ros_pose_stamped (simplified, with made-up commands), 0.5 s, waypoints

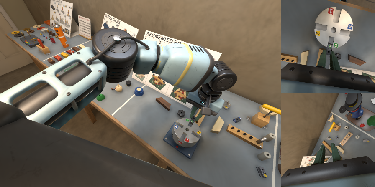R 470 -381 321, 58 0 -81, -74 -40 -53, 21. L 456 -103 106, -6 1 -100, 35 94 -1, 13. Base. Head 19 48. Camera 122 25 555, 63 21 -74, 32 -95 0
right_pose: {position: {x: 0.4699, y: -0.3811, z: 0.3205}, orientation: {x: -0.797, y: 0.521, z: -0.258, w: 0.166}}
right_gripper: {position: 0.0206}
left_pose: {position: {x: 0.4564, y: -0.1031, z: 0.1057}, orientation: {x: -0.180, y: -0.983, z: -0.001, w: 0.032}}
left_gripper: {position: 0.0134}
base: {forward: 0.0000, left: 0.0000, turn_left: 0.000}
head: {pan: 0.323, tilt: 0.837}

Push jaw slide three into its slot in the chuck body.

right_pose: {position: {x: 0.4696, y: -0.3809, z: 0.3206}, orientation: {x: -0.797, y: 0.521, z: -0.258, w: 0.166}}
left_pose: {position: {x: 0.4506, y: -0.1013, z: 0.1059}, orientation: {x: -0.180, y: -0.983, z: -0.005, w: 0.048}}
left_gripper: {position: 0.0000}
head: {pan: 0.321, tilt: 0.837}
